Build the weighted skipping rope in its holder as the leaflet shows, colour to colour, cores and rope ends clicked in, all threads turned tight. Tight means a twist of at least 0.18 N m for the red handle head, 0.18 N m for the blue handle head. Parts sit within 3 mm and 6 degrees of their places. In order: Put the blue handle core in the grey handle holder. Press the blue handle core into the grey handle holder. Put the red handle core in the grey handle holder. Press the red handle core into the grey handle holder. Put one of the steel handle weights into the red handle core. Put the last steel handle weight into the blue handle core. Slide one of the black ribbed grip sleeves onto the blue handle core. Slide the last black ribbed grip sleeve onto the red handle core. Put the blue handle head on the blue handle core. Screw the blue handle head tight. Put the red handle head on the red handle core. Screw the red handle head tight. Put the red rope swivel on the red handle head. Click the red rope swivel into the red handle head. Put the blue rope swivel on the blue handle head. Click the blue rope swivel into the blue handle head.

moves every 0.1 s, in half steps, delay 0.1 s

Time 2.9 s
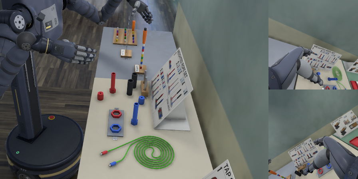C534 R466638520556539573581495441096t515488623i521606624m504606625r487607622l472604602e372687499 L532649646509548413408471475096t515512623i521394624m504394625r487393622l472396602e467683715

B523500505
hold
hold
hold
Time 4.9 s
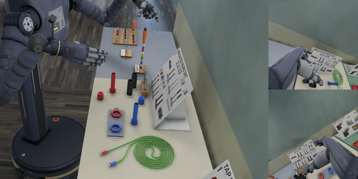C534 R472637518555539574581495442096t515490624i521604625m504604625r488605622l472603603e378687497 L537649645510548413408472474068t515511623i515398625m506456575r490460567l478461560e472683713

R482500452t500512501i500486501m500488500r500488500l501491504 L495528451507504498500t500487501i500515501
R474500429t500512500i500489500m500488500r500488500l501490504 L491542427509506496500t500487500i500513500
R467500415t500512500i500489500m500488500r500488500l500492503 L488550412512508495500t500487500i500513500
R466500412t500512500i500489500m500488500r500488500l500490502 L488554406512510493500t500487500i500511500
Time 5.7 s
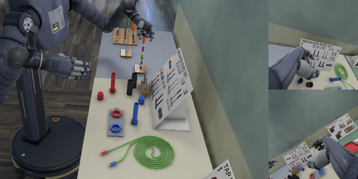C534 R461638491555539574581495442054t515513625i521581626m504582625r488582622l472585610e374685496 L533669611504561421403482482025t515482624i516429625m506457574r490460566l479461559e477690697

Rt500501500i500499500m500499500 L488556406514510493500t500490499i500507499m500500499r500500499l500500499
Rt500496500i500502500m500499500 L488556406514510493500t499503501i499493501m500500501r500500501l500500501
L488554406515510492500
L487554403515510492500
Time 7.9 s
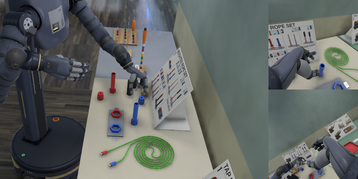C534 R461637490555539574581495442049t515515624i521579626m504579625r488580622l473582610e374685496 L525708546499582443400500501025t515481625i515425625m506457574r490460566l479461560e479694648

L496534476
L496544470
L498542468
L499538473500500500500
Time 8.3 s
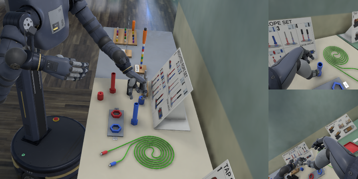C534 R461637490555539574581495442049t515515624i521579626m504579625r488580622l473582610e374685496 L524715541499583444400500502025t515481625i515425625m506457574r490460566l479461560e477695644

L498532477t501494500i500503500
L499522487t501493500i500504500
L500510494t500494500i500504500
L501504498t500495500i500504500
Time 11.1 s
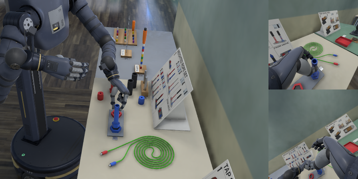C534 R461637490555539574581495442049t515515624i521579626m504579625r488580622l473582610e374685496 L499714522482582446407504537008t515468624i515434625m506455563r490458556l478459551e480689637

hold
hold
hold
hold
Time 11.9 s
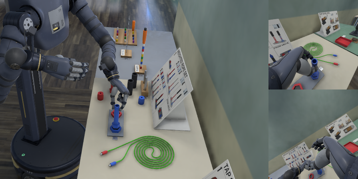C534 R461637490555539574581495442049t515515624i521579626m504579625r488580622l473582610e374685496 L500714522482582446407504537008t515468624i515434625m506455563r490458556l478459551e480689637

L500504500502500501500e504494499
L500508500502498501500e509490498
L500510500e510490501
L500510500e510492503
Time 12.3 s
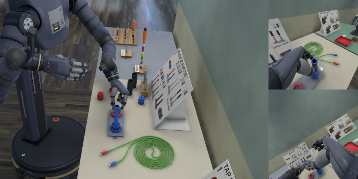C534 R461637490555539574581495442049t515515624i521579626m504579625r488580622l473582610e374685496 L499715522482583447407503536008t515468624i515434625m506455563r490458556l478459551e482687637

L500510500
L501510502
L499508502
hold
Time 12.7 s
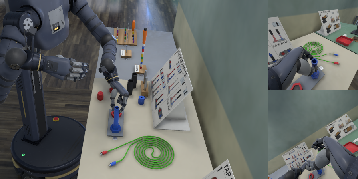C534 R461638490555539574581495442049t515515624i521579626m504579625r488580622l473582610e374685496 L500717522482583446407503536008t515468624i515434625m506455563r490458556l478459551e482687638

hold
hold
L500506500t502478492i503522492m500501501r499499500
L500512500t502479492r500500501
L500512500t501493498i502507498m500500501r500500501
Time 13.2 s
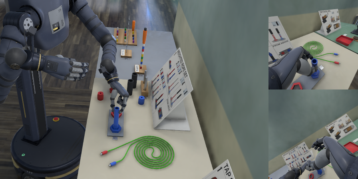C534 R461637490555539574581495442049t515515624i521579626m504579625r488580622l473582610e374685496 L500719522482583447407503536007t515467624i515435625m506456563r490458556l478459551e482688637

Lt500501500i500499500m500499499r501500500
Lt500503500i500497500m500499499r500500499
Lt500504500i500497500
Li500497500
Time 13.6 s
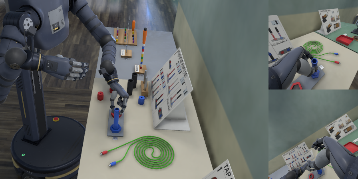C534 R461637490555539574581495442049t515515624i521579626m504579625r488580622l473582610e374685496 L500719522482583446407503536012t515470624i515432625m506455563r491458556l478459551e481688637

Lt500505500m500501502r500501501l500501501
Li500501500m500502506r500501504l500501504
L500496500m500502507l500501503
L500484500m500501507r500501507l501501506
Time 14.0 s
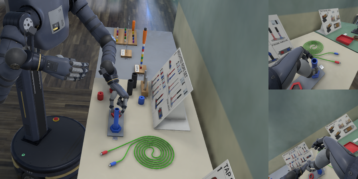C534 R461637490555539574581495442049t515515624i521579626m504579625r488580622l473582610e374685496 L500720522482583446407503536016t515475624i515431625m506456567r490459559l478460554e481688637

L500470500m500500502l501501504
L502464501m500500502r500500504l501501504
L502466501t500496500i500503500m500499504r500500502
L500476500t500495500i500504500l500500501
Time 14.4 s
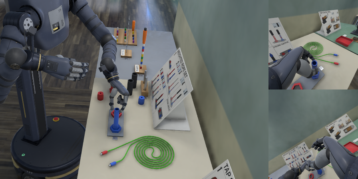C534 R461637490555539574581495442049t515515624i521579626m504579625r488580622l473582610e374685496 L500714522482582446407503536016t515475624i515431625m507457571r490460565l479461559e483686637

L500488500i500504500
Lt500496500i500504500
L500498500t500497500i500504500
Lt500496499i500504499m500500499
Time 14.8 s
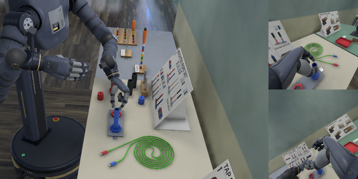C534 R461637490555539574581495442049t515515624i521579626m504579625r488580622l473582610e374685496 L500711522482583446407503536008t515469624i515436625m507456575r491460566l479461560e483686637

Lt501484495i502516495m500500497r499500498l500499498
Lt500497500i501504500m500501500r499500500l501500500
Li500499502m500500501r500500501l500500501
Lt500496499i500503499m499500500r500500501l501500500
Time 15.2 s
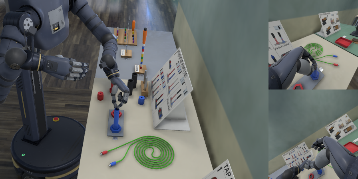C534 R461637490555539574581495442049t515515624i521579626m504579625r488580622l473582610e374685496 L500711522482583446407503536000t515461623i516445624m507457573r490460565l479461559e483686637

Lt502479492i503520491m500500497r500500497l500500498
Lt500499500i500503500m500500501r500500499l501500500
L499506502t500501500i498501500m500500497r500500497l500500498
L499510502t499507502i495494502m500500502r500500502l500500501
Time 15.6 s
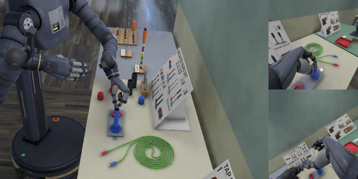C534 R461637490555539574581495442049t515515624i521579626m504579625r488580622l473582610e374685496 L500712522482583446407503536000t515460623i518447624m506456573r490460564l479461558e483686637

L500514500
L500512500i498496501
L500516500l500500501
L502522501t497504501e501500502
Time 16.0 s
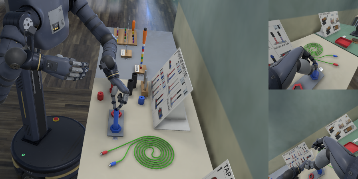C534 R461637490555539574581495442049t515515624i521579626m504579625r488580622l473582610e374685496 L499712522482582446407504536000t517462623i516443625m506457574r490460566l479461559e483686637

L501526502i499498500
L503530503t497504502
Lt496506502
Lt497502501i500502500
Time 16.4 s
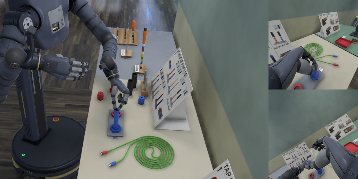C534 R461637491555539574581495442049t515515624i521579626m504579625r488580622l473582610e374685496 L500713522482582445407505537000t517461623i516442625m506456574r490460566l478461560e483686637

Lt498497499i501507498m500500497r500500498l500500498
Lt498496498i501508497r500500497l501500497
L500526500t498497499i501507498r500500498l501500498
L501502502t497504500i500498500l501500500
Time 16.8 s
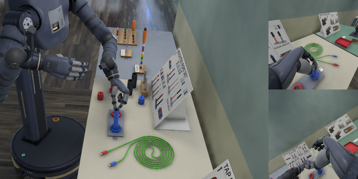C534 R461637491555539574581495442049t515515624i521579626m504579625r488580622l473582610e374685496 L499713522482582445407504537000t519458622i517446624m506456572r490460564l479461557e483686638

L502476507t496516502i499487501m500500502r500500502l500500502
L501458535502504501500t496522502i499481501
L499452574502508499500t499518501i499483501m500500502r500500502
L497466603504512499500l500500501e536492590
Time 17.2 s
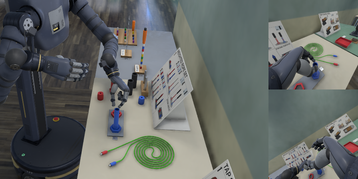C534 R461638490555539574581495442049t515515624i521579626m504579625r488580622l473582610e374685496 L500708527481583447408503538016t515475624i516431625m506456573r490460565l479461559e487685644

L497480611504514499500t500504500e531492601
R502500501 L497494611506514500500e523492608
L496500609506514500500e514492609
L495502611506514500500e507486614
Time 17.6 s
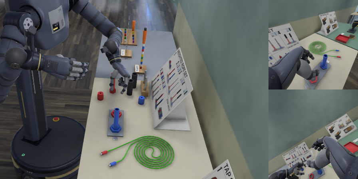C534 R461637490555539574581495442049t515515624i521579626m504579625r488580622l473582610e374685496 L499704550478585452411503546026t515481624i515425625m506456574r490460566l479461560e491684666

L497504613504516499500e500480616
L497506613504516499500e495474617
L497510613506514500500e487470617
L497512611506514500500e480462615
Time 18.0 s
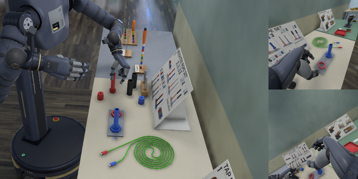C534 R461637490555539574581495442049t515515624i521579626m504579625r488580622l473582610e374685496 L497705574474587458417502555026t515482624i515425625m506456574r490460566l479461560e490679691

L496516609504514499500e472456613
L496520607504512499500
L496522598504512499500
L497518574
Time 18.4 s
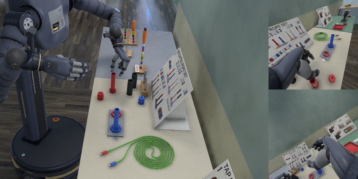C534 R461637490555539574581495442049t515515624i521579626m504579625r488580622l473582610e374685496 L496710599471589464423501563026t515482624i515425625m506456574r490460566l479461560e483670713

L498514547502506501500
L500508525
L501504513
hold
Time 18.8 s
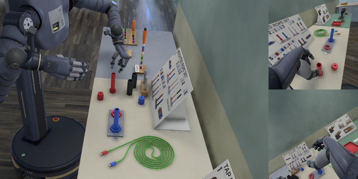C534 R461637490555539574581495442049t515515624i521579626m504579625r488580622l473582610e374685496 L496712606470589465424500565026t515482624i515425625m506456574r490460566l479461560e479666719

hold
hold
hold
hold
L496520493
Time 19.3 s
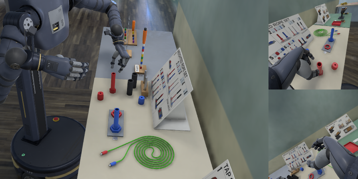C534 R461637490555539574581495442049t515515624i521579626m504579625r488580622l473582610e374685496 L496712606470589465424500565026t515482624i515425625m506456574r490460566l479461560e479666719

L489538487
L485544486502500501500
L487536486t500495500i500504500
L490524491i500505500
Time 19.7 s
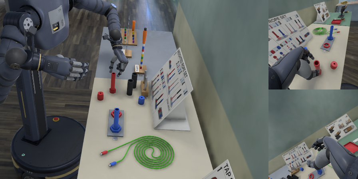C534 R461637490555539574581495442049t515515624i521579626m504579625r488580622l473582610e374685496 L494720604470589466424499565024t515480624i515426625m506456574r490460566l479461560e479671716

L495512495t500495500
Lt500496500i500505500
L500502500i500505500
Lt500497500i500505500
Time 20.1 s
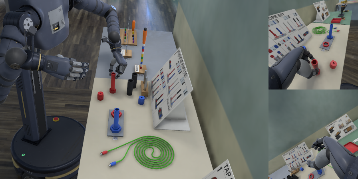C534 R461637490555539574581495442049t515515624i521579626m504579625r488580622l473582610e374685496 L493721603470589466424499565015t516475624i515433625m506456574r490460566l479461560e479673716

Lt500497500i500505500
Lt500497500i500505500
Lt499496500i500505500
Lt500498500i500503499
Lt500493498i501508497m500500498r500499498l500500498
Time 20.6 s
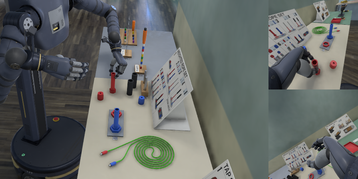C534 R461637490555539574581495442049t515515624i521579626m504579625r488580622l473582610e374685496 L493721603470589466424500565011t515473625i515437626m506456574r490460566l479461560e479673716

Lt501488497i502512496m500500497r500500497l501500497
Lt501487496m500500497r500500497
L500496500t501487496i502512496m500500497r500500497l501499497
L498476499m500500497r500500497
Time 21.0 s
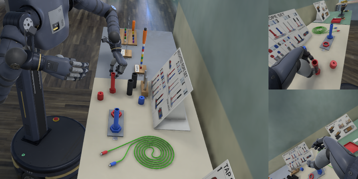C534 R461637490555539574581495442049t515515624i521579626m504579625r488580622l473582610e374685496 L493721603470589466424499565009t515471624i516438625m507456571r490460563l479461556e479672716

L500454494m500500497r500500497l500500498
L504444468500496500500t501492498i501508498m500500497r500500497l500500498
L508446440500494500500t500495499i500505499m500500497l500500498e540510444
L511464414500490500500m500500497r500499498l500499498
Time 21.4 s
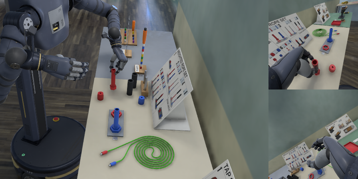C534 R461637491555539574581495442049t515515624i521579626m504579625r488580622l473582610e374685496 L494711597471589465423500564010t515472624i515437625m507456567r490460559l479460553e484672710

L514488400502488501500t501495499l500499499
L513500396500488500500t501494499i501507498r499498500l500499500
L513502396500488500500t501492499i501508498r499499500
L513502396500488500500t501491498i502509497m500499499r500499499l500499499
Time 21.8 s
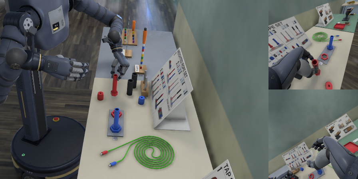C534 R461637490555539574581495442049t515515624i521579626m504579625r488580622l473582610e374685496 L497709575473589463418499557010t515472624i515438625m507456565r490458558l478459553e490681687

L513502398500488500500t501489497i502510497r500499498e511516389
L512502400500488500500t501488497i502511497m500499499e508508394
L510504408500488500500t501487496i501512496m500500499e501506405
L506514438t501488497l500500499
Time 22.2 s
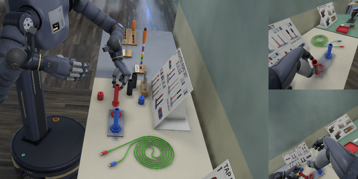C534 R461638490555539574581495442049t515515624i521579626m504579625r488580622l473582610e374685496 L500710552476589461413498549010t515471624i515438625m507455563r490457557l478458551e492683664

L504522468501496498500i502513496
L503518490
L501508498498498499500t501492498i501509498r500499499
L500504500t501495499i501505499r500499500l501500501
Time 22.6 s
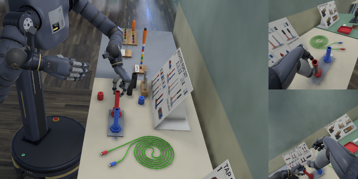C534 R461637490555539574581495442049t515515624i521579626m504579625r488580622l473582610e374685496 L501713549477589461412498548010t515471624i515438625m507455563r490457556l478458551e491684660

Lm500500501r500500501
Lt500495499m500500502r500501502l501501502
hold
hold
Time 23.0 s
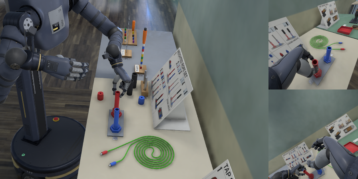C534 R461637490555539574581495442049t515515624i521579626m504579625r488580622l473582610e374685496 L501714549477589461412498548011t515472624i516437626m507455565r490458558l479459553e491685660

L499500502499500498500
L501502502497500495500
L502502501497500495500
hold
